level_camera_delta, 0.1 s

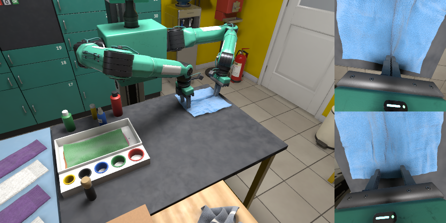R 106 652 918, 12 99 7, 45 0 -89, 54. L 290 652 1013, -12 99 -7, -45 1 89, 2. Base. Camera 667, 1 61 79, 100 -1 0

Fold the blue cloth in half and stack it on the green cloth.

R500499500500500500501 L500502500500500500498 B500500500
